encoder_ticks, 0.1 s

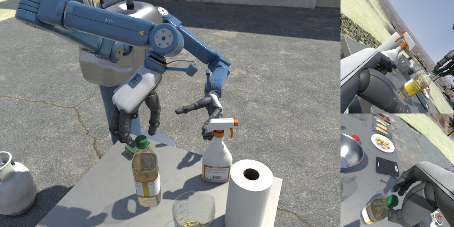R joints -9 128 3 97 96 -102 126, 542 -724 290, 0 0 -100, -49 -87 0, 49, tips 21 32 176, 33 101 178, 9 102 177, -14 57 94, -30 55 85. L joints 57 7 -75 95 -126 14 -89, 576 -420 145, -45 -89 -5, -89 45 0, 136, tips 21 14 176, 30 -147 177, 6 -147 178, -18 -148 173, -40 -146 147. Torso joints 321. Camera 907 -1208 781, -39 72 -58, 89 44 -5
1949,3499,2080,3147,3145,891,3484,49,21,32,176,33,101,178,9,102,177,-14,57,94,-30,55,85,2692,2122,1200,3126,620,2205,1031,136,21,14,176,30,-147,177,6,-147,178,-18,-148,173,-40,-146,147,321

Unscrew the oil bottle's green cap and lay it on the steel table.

1944,3492,2077,3155,3140,898,3495,42,21,35,176,33,97,178,9,99,177,-15,57,94,-29,55,85,2692,2122,1200,3126,620,2205,1031,136,21,14,176,30,-147,177,6,-147,178,-18,-148,173,-40,-146,147,321
